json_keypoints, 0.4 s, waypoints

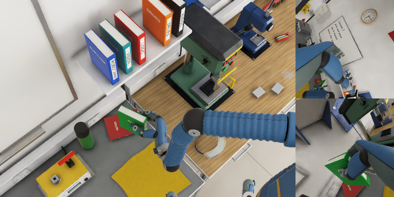R 727 -535 237, 87 -39 -32, -40 -92 5, 34, tips 27 44 198, 37 105 200, 7 103 199, -22 102 193. L 478 11 1104, 19 -98 -3, -96 -19 18, 154, tips 26 17 196, 37 -167 199, 7 -168 200, -22 -169 194. Camera 611 183 1942, 3 -45 -89, -100 -7 -1
{"right": {"points": [622.9, -488.6, 274.8, 737.3, -510.7, 235.7, 716.1, -559.9, 238.1], "thumb": [26.8, 44.3, 198.0], "index": [36.7, 104.5, 199.7], "middle": [6.6, 103.0, 199.0], "ring": [-22.3, 102.3, 193.2]}, "left": {"points": [454.7, 128.3, 1107.1, 394.0, -6.3, 1119.2, 561.5, 27.3, 1088.4], "thumb": [26.4, 17.3, 196.4], "index": [37.1, -167.0, 198.5], "middle": [7.0, -167.6, 199.6], "ring": [-22.1, -168.6, 193.7]}}

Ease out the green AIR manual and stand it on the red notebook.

{"right": {"points": [679.8, -543.0, 237.1, 792.0, -568.1, 197.6, 777.6, -604.5, 199.2], "thumb": [30.9, 72.3, 190.0], "index": [37.0, 89.0, 195.5], "middle": [7.2, 94.4, 195.7], "ring": [-22.2, 100.7, 192.5]}, "left": {"points": [454.8, 127.4, 1106.9, 393.9, -7.1, 1119.1, 561.5, 26.3, 1088.6]}}
